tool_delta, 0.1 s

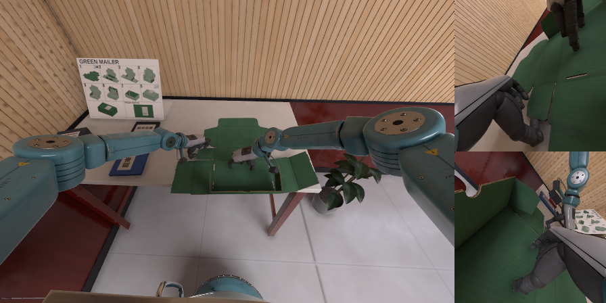R 58 563 406, 2 99 14, -99 0 17, 50, tips 13 2 124, 15 90 125, 6 43 72. L -121 573 501, 5 98 17, -70 15 -70, 27, tips 14 -17 107, 16 -75 107, 6 -43 75. Base. Head 3 49. Camera 1359, 0 75 66, 100 0 0

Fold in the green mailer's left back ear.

R503495517502501500500t501501500i500501500m500500500 L506487483500501500497t506497498i500500500m500500500 B500500500 E500500
